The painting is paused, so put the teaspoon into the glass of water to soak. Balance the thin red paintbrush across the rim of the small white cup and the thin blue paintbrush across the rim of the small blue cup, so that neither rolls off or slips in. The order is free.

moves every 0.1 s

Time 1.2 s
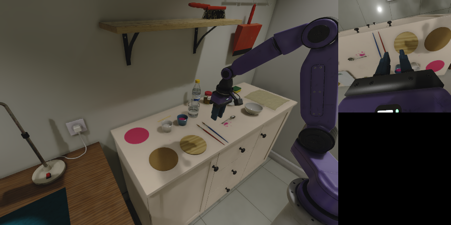C533 R557609406496600506418500443028e596512362

R503541535503499502500
R504541535503499502500
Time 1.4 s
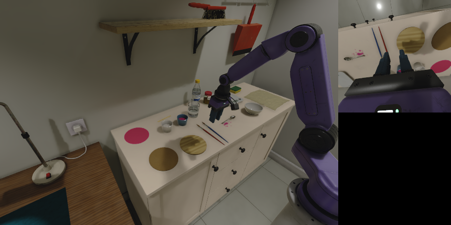C533 R558621415494599508418500442028e593516370

R504541535503500502500
R503542535503500502500
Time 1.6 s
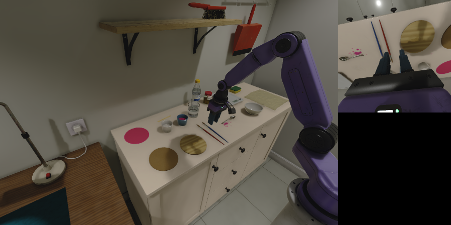C533 R559630423493599510418500443028e590522378

R503542534
R503541530502500501500
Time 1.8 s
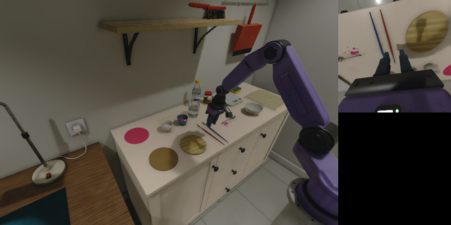C533 R560639430492599511418500442028e588529386

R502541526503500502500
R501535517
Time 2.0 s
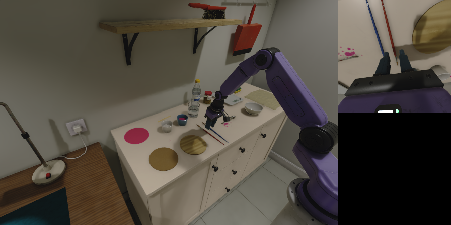C533 R560648435490599513418500442028e586536392

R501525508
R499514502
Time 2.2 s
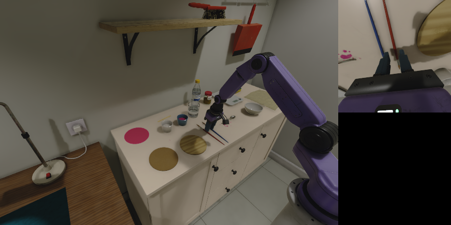C533 R561653437490599513418500442028e585541396

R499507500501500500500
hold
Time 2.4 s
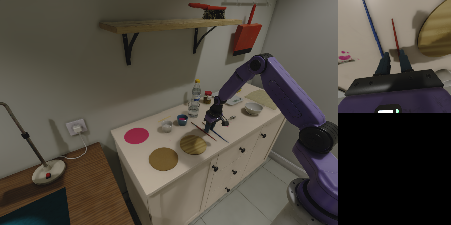C533 R560654437490599514418500442028e585542396

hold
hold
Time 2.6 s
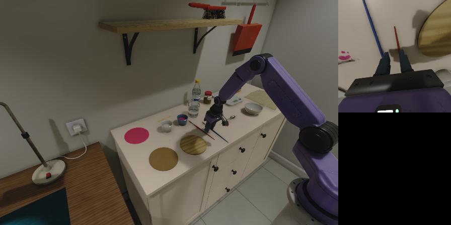C533 R560654437490599514418500442028e585542396

hold
hold
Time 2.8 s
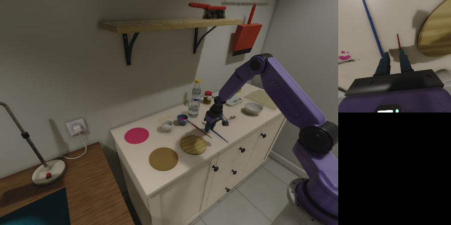C533 R560654437490599514418500442028e585542396

R493499506500499500500e500505500
R484498512
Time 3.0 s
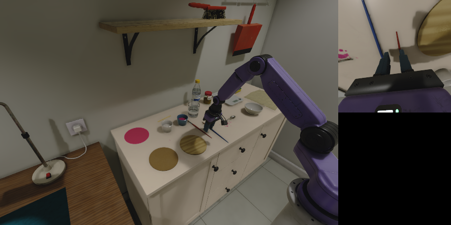C533 R559654438490599514419500442028e584542396

R475497520500499500500
R470497524500498500500
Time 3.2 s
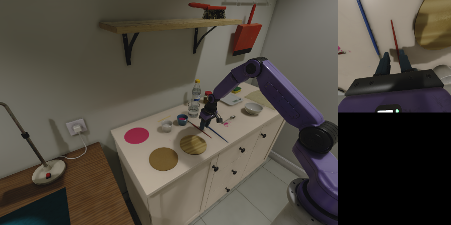C533 R552653443490599514419500441028e582545397

R475504521
R482512514500499500500
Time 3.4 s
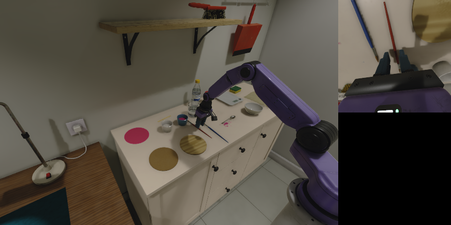C533 R547655447490599514420500440028e578549399

R491515507
R498513503
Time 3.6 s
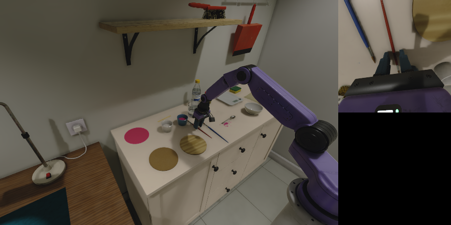C533 R546658448490599513420500440028e577553400

R500507501
hold
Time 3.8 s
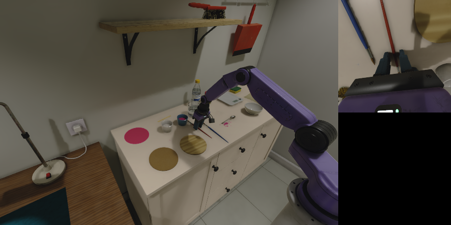C533 R546659448490599514420500440028e576554401

hold
R500500500500500501479
hold
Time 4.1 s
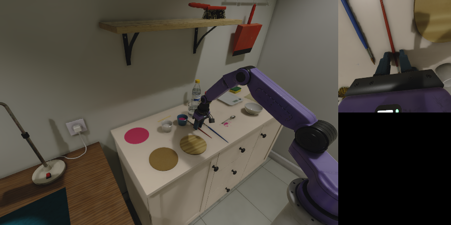C533 R546659448489598514420500440028e576554401

hold
hold
